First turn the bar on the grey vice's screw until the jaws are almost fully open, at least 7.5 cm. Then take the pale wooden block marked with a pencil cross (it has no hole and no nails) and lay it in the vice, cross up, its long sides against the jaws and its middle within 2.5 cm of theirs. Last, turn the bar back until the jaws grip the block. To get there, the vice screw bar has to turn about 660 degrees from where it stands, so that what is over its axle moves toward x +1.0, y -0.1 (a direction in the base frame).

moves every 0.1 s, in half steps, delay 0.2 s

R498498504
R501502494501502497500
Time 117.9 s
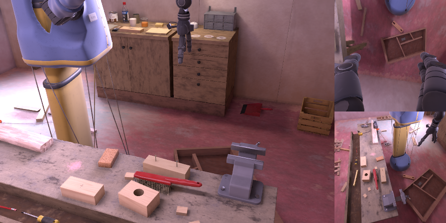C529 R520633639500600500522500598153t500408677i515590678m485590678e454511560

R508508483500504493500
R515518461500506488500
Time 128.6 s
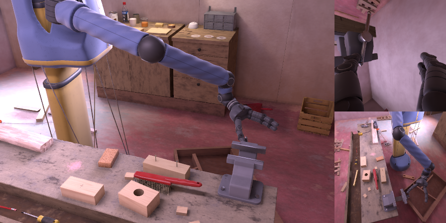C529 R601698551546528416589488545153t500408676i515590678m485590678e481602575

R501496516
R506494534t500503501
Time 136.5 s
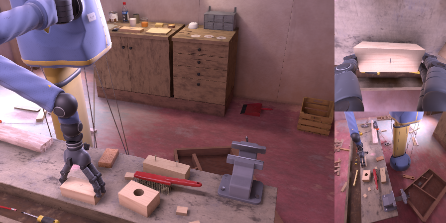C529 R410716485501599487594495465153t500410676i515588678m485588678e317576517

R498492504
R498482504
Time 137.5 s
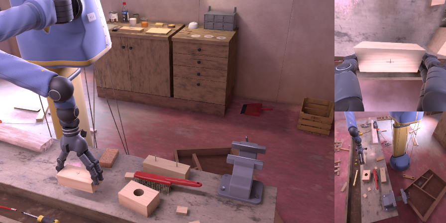C529 R410699485502599487594494466153t500410676i515589677m485588678e310574519

hold
hold
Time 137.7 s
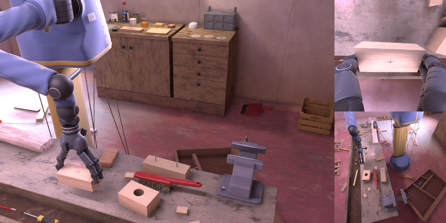C529 R410698485501599487594494465153t500410676i515589677m485588678e309575519

R498494504
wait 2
R499494503
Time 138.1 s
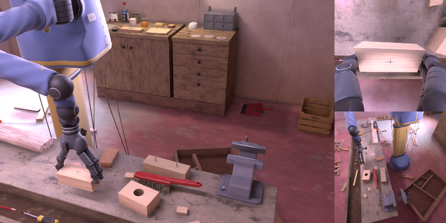C529 R410698485501599487594494465153t500410676i515589677m485588678e309575519

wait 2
R502478503
R511462505
R534448509
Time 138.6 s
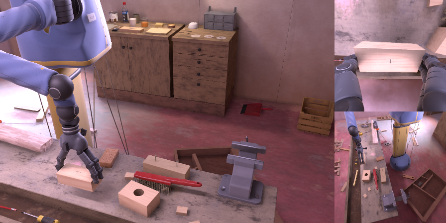C529 R410698485501599487594494465153t500410676i515589677m485588678e309575519

R564442510499500498500
R587450512
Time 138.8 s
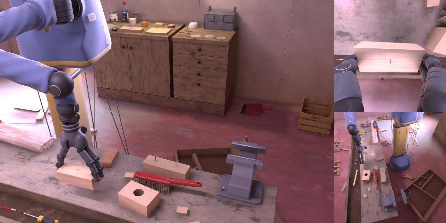C529 R411695485501599487594494466153t500410676i515589677m485588678e309575520

R598466514
R605480515502500499500
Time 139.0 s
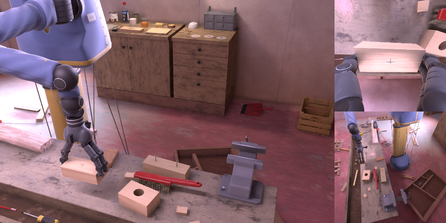C529 R418689486502599487594493466153t500410676i515589677m485588678e314575518

R605486515
R603490514
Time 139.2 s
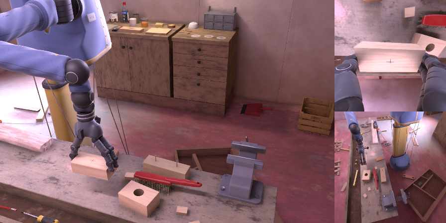C529 R432685487502599487594493466153t500410676i515589677m485588678e328574513

R604494516
R604496516499498498500
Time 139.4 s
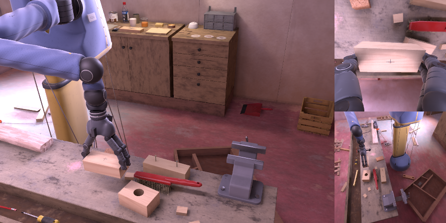C529 R440685488502599488594493465153t500410676i515589677m485588678e333574512

R606496516e602498491
R608496515501500497500e604496494
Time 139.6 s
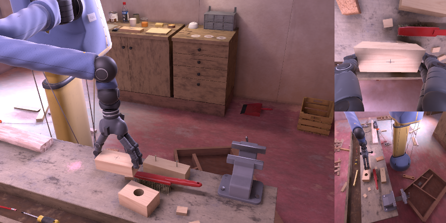C529 R452685489502599488594493465153t500410676i515589677m485588678e344575510

R607494513t500533508i500471507m500471507e604496498
R603494514498500497500e602502502
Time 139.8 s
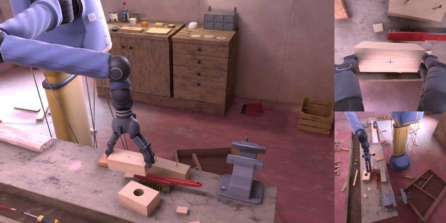C529 R464685490503599488594493466153t500410676i515589677m485588678e356575508

R603492514e598500507
R601488512e603502511
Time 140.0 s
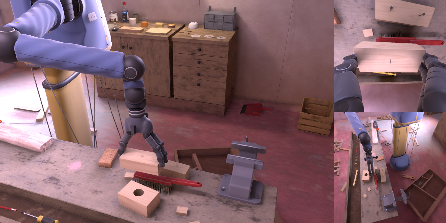C529 R479685492503599488594493466153t500410676i515589677m485588678e372574508

R599484512e601498515
R599480516e601496519
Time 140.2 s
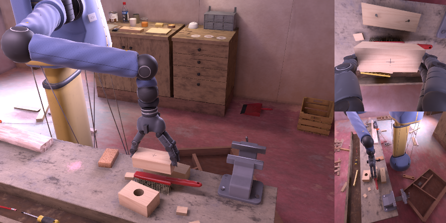C529 R490685493504599488594492466153t500410676i515589677m485588678e383574509

R601476522e602498524
R601474527e604498527
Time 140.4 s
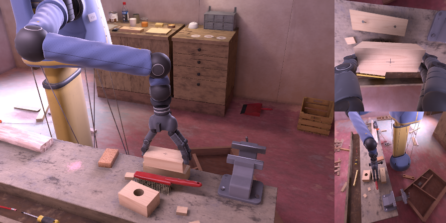C529 R498684493504599488594492466153t500410676i515589677m485588678e389573510

R601476529e604494534
R601478529
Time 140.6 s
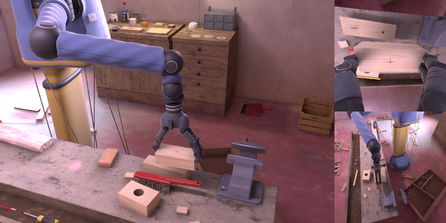C529 R509682495504599488594492466153t500410676i515589677m485588678e400573513

R600480532
R600480532
